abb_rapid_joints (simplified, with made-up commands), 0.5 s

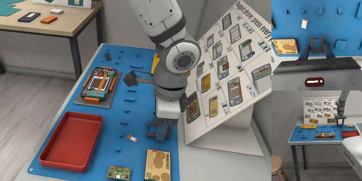R joints 1 53 92 0 35 -167, 642 -10 19, -1 0 -100, 24 97 0, 46. Torso joints 545. Camera 502 -311 407, 17 75 -64, 98 -18 5
MoveAbsJ [1.0,52.8,92.4,-0.3,35.3,-167.0], v10, fine, tool0;
g_MoveTo 45.7;
Set_torso [545.0];

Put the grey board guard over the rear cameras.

MoveAbsJ [0.3,50.3,93.6,-0.3,36.6,-166.4], v20, fine, tool0;
g_MoveTo 42.7;
